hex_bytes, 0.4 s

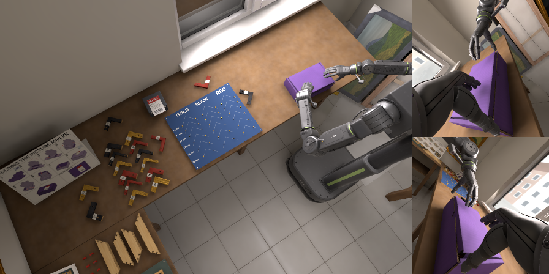R 756 1573 913, -43 90 3, -90 -43 3, 81, tips 12 -10 103, 17 87 105, 3 89 105, -10 90 102, -24 88 86. L 600 1583 817, 9 98 17, -51 20 -84, 81, tips 13 11 103, 17 -86 105, 4 -88 106, -10 -90 102, -23 -87 86. Base. Camera 2444, -1 95 32, 100 1 0

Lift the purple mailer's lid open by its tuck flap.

BB482D8C17CB6CAA6D00080080080080080080080080080080080080080080080057D9BB7A77828A2B710008008008008007F27F8800800800800800800800800800800800800
